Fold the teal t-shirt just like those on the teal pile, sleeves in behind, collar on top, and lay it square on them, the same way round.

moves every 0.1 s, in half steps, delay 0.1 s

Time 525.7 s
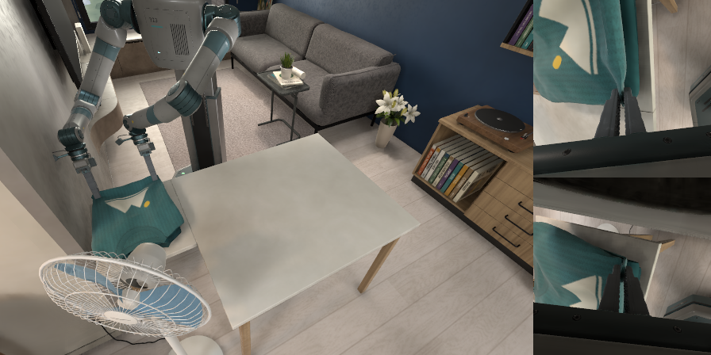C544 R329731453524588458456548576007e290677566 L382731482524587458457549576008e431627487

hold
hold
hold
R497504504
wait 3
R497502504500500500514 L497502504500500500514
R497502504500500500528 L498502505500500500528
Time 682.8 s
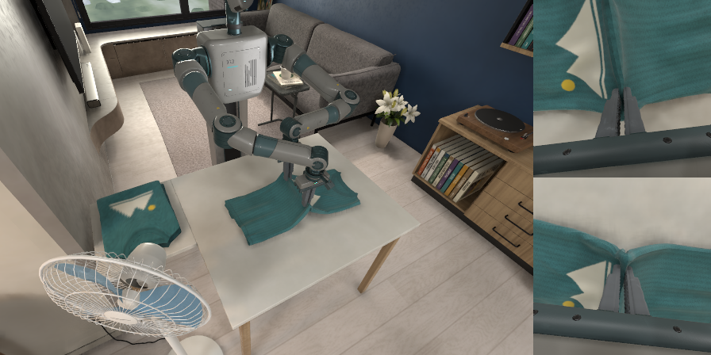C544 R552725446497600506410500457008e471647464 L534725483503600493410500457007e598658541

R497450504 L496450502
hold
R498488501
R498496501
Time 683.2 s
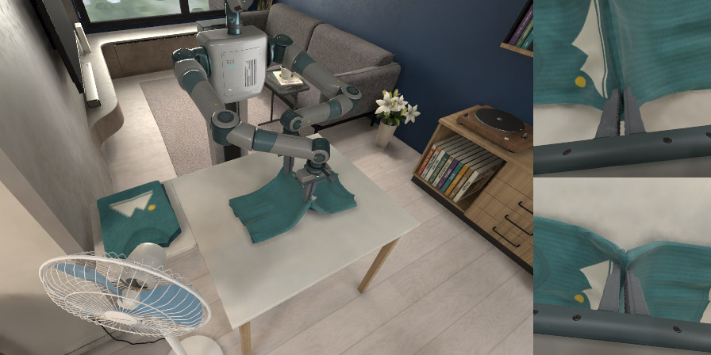C544 R551718446497600506410500457008e471642462 L534718483503600494410500457007e598653540

hold
L499498503
hold
R498492501 L499492503
R498480501 L498482501
R498466501 L498466501
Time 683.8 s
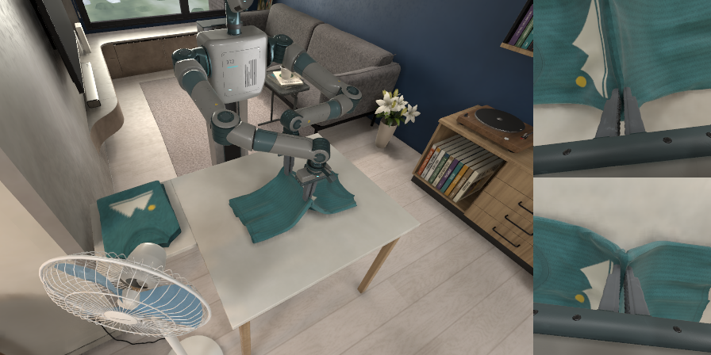C544 R551718446497600506410500457008e471642462 L534718483503600494410500457007e598652540

R496454502 L498454501
R497446504 L498446501
R497440504 L499440503
R499436503 L499436503
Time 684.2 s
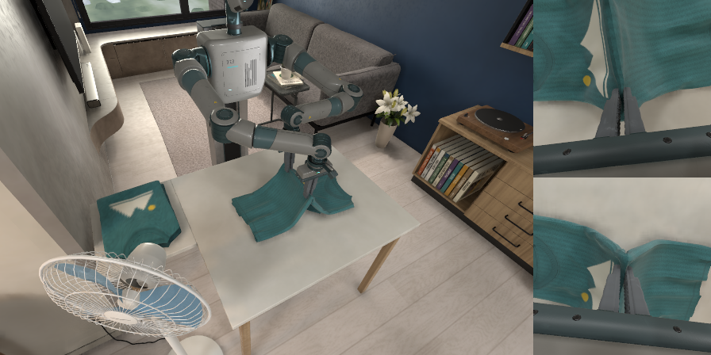C544 R551712446497600506410500457008e470638462 L534712483503600494410500457007e599649539

R498430501 L498432501
R498428501 L497430504
R496426502 L496428502
R496426502 L496428502e500454491
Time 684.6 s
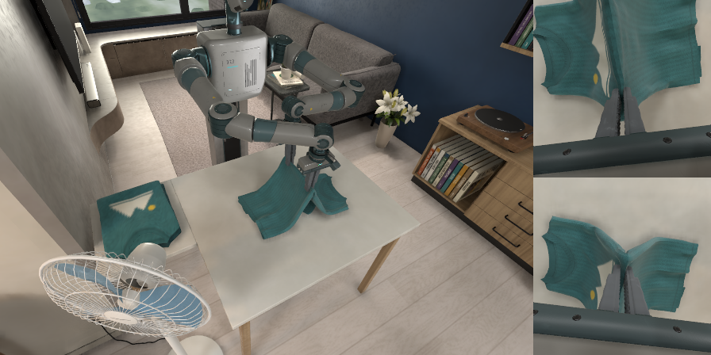C544 R552702446497600506410500457008e470633461 L534701483503600494410500457007e599644538

R497430504 L498430501
R497432504 L498432501
R499438503 L499436503e499454494
R499442503 L499444503e504446498
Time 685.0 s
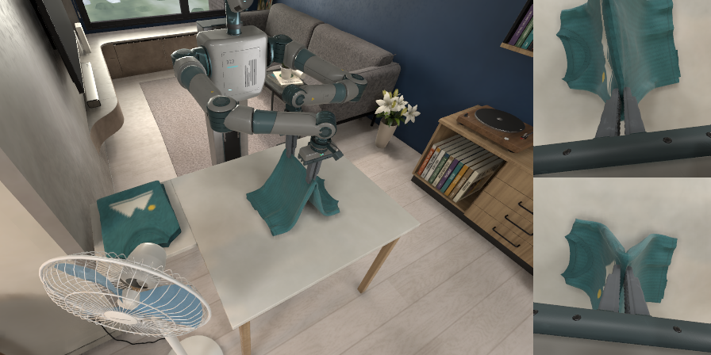C544 R551691446497600506410500457008e470627460 L534690483503600494410500457007e599636537

R498450501 L499450503e504442500
R497462504 L497462504e504452500
R496476502 L496476502
hold
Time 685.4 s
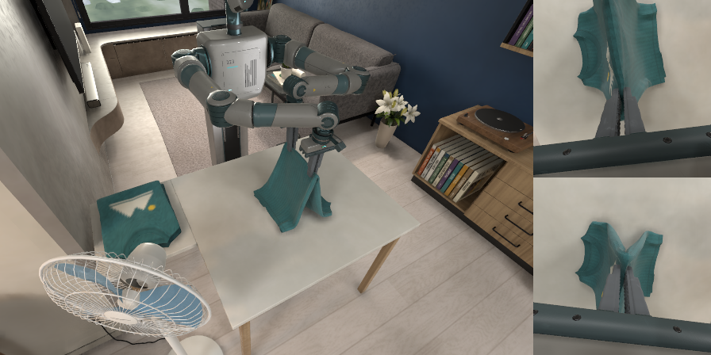C544 R551683446497600506410500457008e470622461 L534683483503600494410500457007e600628537

hold
hold
hold
R499494503 L499494503
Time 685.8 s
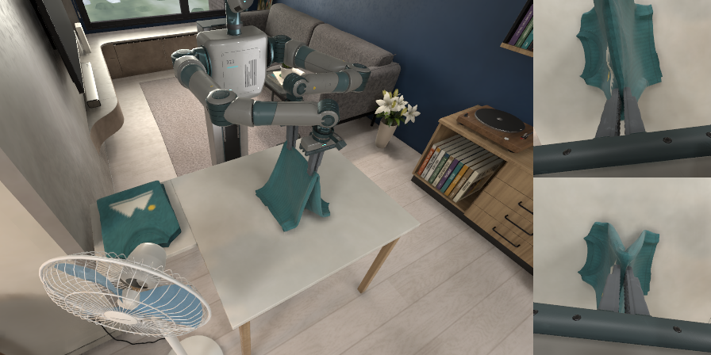C544 R551681446497600506410500457008e470621461 L534681483503600494410500457007e600626536

R499486503e509494504 L499486503e501494502
R499474503e509480504 L498474501e502480499
R496458502e508464503 L498458501e502464499
R496442502e506452504 L496442502e499450498
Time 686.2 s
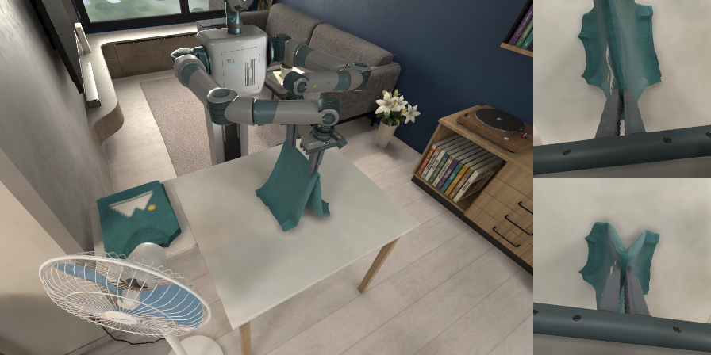C544 R552679446497600506410500457008e470620461 L534679483503600494410500457007e600625537

R496440502e506450504 L497440504e500450500
R496444502e506454504 L497444504e501454497
R498448501e509454504 L498448501e502454499
R498450501e506452504 L498450501e502454499
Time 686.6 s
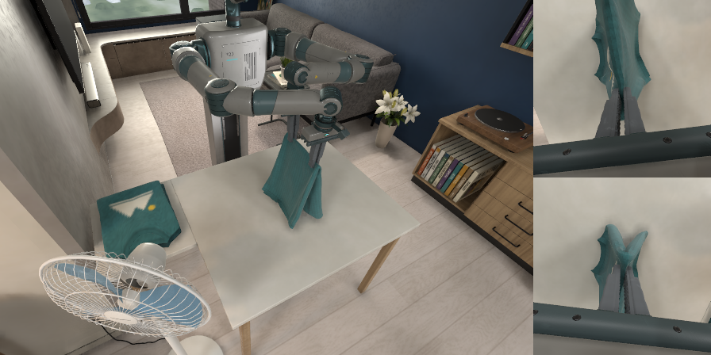C544 R551670446497600506410500457008e470612461 L534670483503600494410500457007e600616536

R499444503e509448504 L498444501e502450499
R497444504e508448503 L496446502e502450499
R497440504e506446504 L496440502e502446499
R496440502e508446503 L496442502e502446499
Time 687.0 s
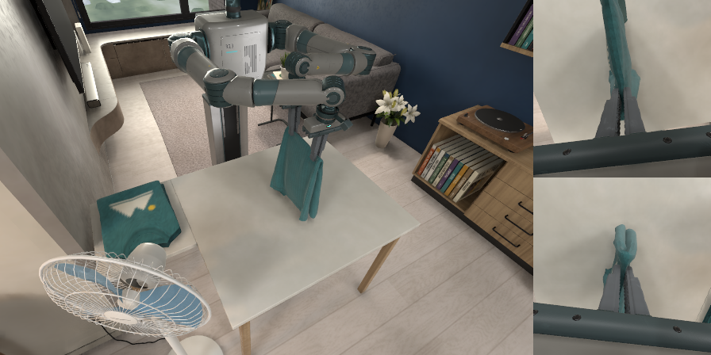C544 R552662446497600506410500457008e470604461 L534662483503600494410500457007e600608536

R496438502e508442503 L498438501e502444499
R498436501e509442504 L499438503e500444500
R498440501e509446504 L499440503e500446500
R499446503e509452504 L497446504e500452500
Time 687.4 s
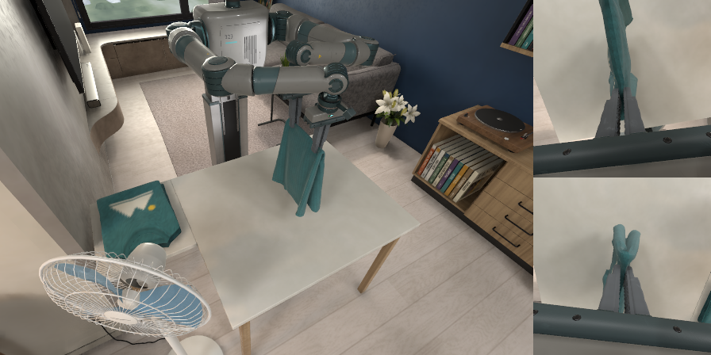C544 R551653446497600506410500457008e470595461 L534653483503600494410500457007e600599536

R497452504e506456504 L496452502e502454499
R497462504e508462503 L498462501e502462499
R496476502e508474503 L498476501
hold
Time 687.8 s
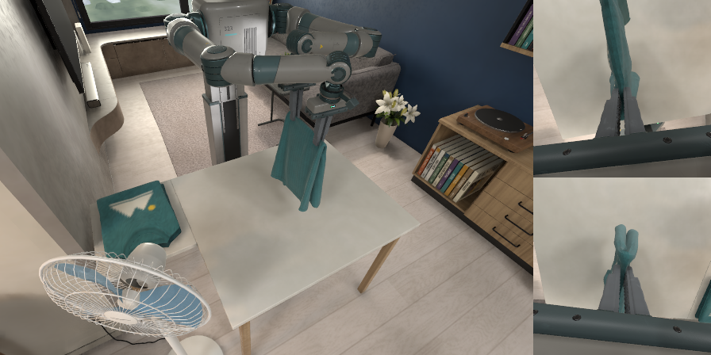C544 R552646446497600506410500457008e470587461 L534645483503600494410500457007e600591536

hold
Re508500503 Le502500499
hold
hold
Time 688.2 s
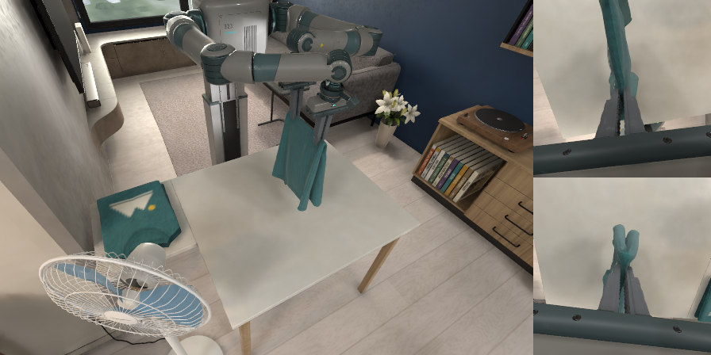C544 R552645446497600506410500457008e470585461 L534645483503600494410500457007e600590536

hold
hold
hold
hold
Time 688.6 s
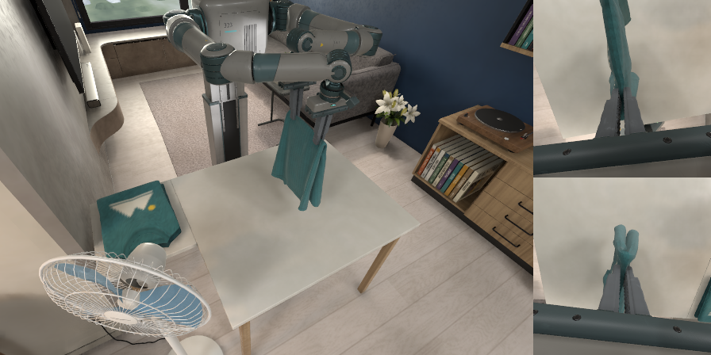C544 R551645446497600506410500457008e470585461 L534645483503600494410500457007e600589537

hold
hold
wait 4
R497496499501504497500 L503496501501504497500
R498496496502508495500 L507496501502508495500
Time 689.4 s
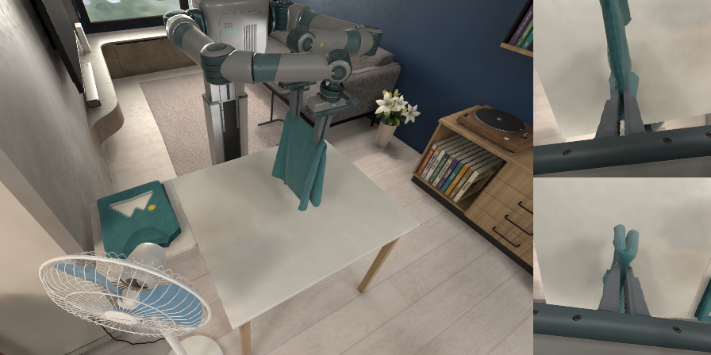C544 R551645446497600506410500457008e470585461 L534645483503600494410500457007e600589537

R496496493503512492500 L513496498503512492500
R497498490504514491500 L514498497504514491500
R496498488505514488500 L517498498504516489500e492484493
R496498488505516488500 L519498497505518488500e496470497
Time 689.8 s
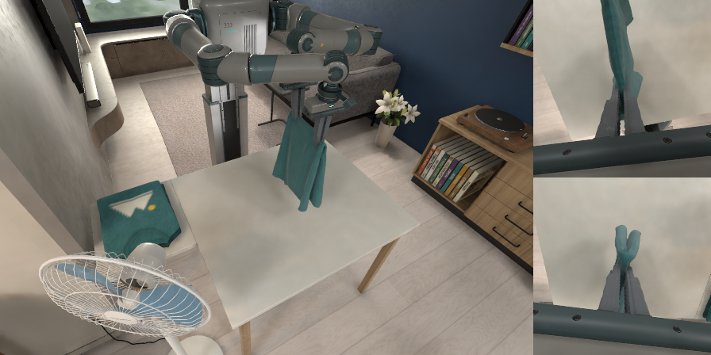C544 R551645445501600508407504463008e468586460 L536645482507600495407505463007e599589536

R495496487504518487500 L523498497504518487500e494458496
R496496488504520487500 L524498494503520485500
R497496486503522485500 L526496494503520485500
R497498486503522483500 L526496494503522485500
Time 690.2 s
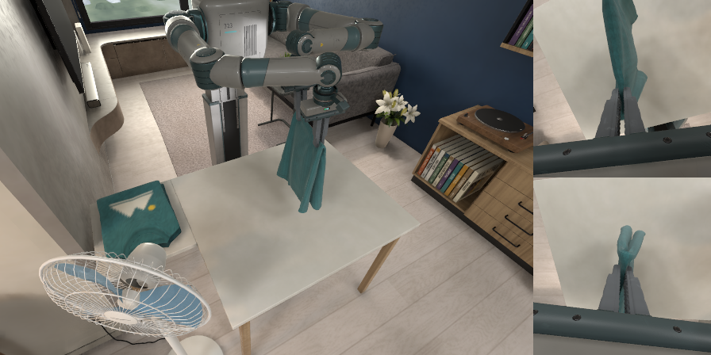C544 R551645442509599510405512472008e463587457 L540645481514599496405512473007e598583536

R497498486504524482500 L529498494503522483500
R497498486504524482500 L530498494503524483500e491470496
R497496486504524482500 L531498491502524481500e489456496
R497496486502524481500 L533496490502524481500e489458496
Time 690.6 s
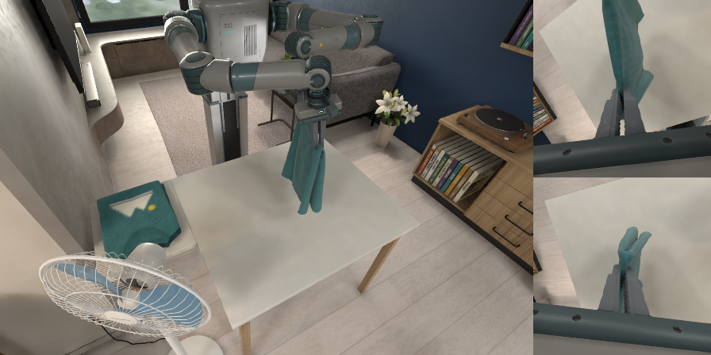C544 R551645439520597510403521485008e457590455 L545645480522598496403521485007e597580535

R496498488502524481500 L531496491502524481500
R496498488502526481500 L533496490502526481500
R496498488502526481500 L534496487502526481500
R498496487499526480500 L534498487499526480500
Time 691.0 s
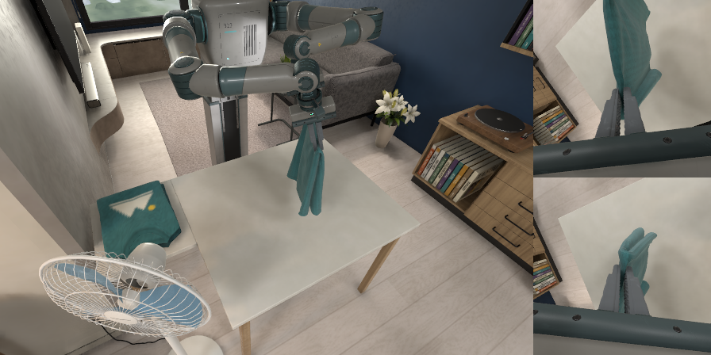C544 R551645437531595508405531498008e449593452 L550645478531595493405531498007e596574535

R497496490499526480500 L534498487499526480500
R497498490499526480500 L532498488497526481500
R496496493497524481500 L531496486497524481500
R497498490497524481500 L531496486497524481500
